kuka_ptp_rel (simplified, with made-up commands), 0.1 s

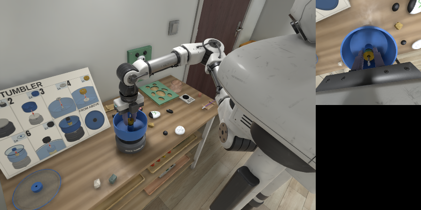R joints 26 108 -88 122 -73 82 85, 563 239 145, 0 0 -100, 18 -98 0, 28. Torso joints 594. Base. Camera 59 410 671, 66 -40 -63, -46 -89 8

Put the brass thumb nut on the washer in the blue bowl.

PTP_REL {A1 0.41, A2 -0.79, A3 0.63, A4 0.31, A5 -0.58, A6 0.64, A7 12.64}
GRIP(0.2)
